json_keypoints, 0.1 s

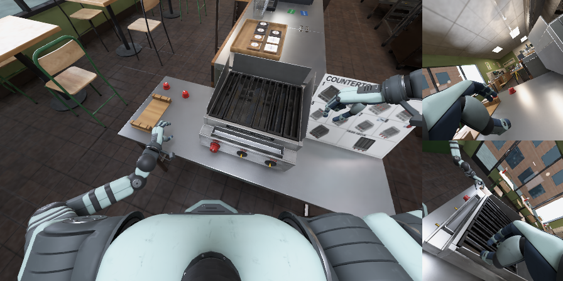R 399 -371 1047, 1 0 -100, 57 82 1, 6, tips 13 26 105, 13 53 106, 5 37 62, -8 34 55. L 497 202 819, 66 -30 -69, -75 -21 -63, 48, tips 13 -9 104, 20 -70 106, 5 -70 105, -8 -34 56. Base. Head 0 60. Camera 119 -1 1387, 50 0 -87, 0 -100 0
{"right": {"points": [397.9, -370.9, 1167.2, 391.4, -381.7, 1047.1, 406.3, -360.0, 1047.3], "thumb": [12.9, 25.8, 104.5], "index": [13.0, 52.9, 105.5], "middle": [5.5, 36.7, 62.1], "ring": [-8.2, 33.5, 55.4]}, "left": {"points": [418.3, 238.4, 901.2, 472.0, 194.9, 797.3, 523.0, 209.2, 840.0], "thumb": [13.0, -9.3, 104.4], "index": [20.0, -70.2, 105.7], "middle": [5.1, -69.8, 105.4], "ring": [-8.3, -34.1, 55.5]}, "base": [0.0, 0.0, 0.000], "head": [0.002, 1.051]}

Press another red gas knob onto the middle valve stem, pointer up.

{"right": {"points": [397.9, -371.0, 1167.3, 391.5, -381.7, 1047.2, 406.4, -360.0, 1047.4], "thumb": [12.7, 25.3, 104.2], "index": [12.4, 52.6, 104.8], "middle": [5.5, 36.7, 62.3], "ring": [-8.2, 33.6, 54.9]}, "left": {"points": [467.3, 250.9, 913.3, 505.7, 211.3, 801.4, 562.3, 227.3, 835.9], "thumb": [13.1, -9.2, 104.4], "index": [19.3, -70.3, 105.7], "middle": [5.1, -69.6, 105.4], "ring": [-8.3, -34.1, 55.6]}, "base": [0.1, 0.0, 0.000]}
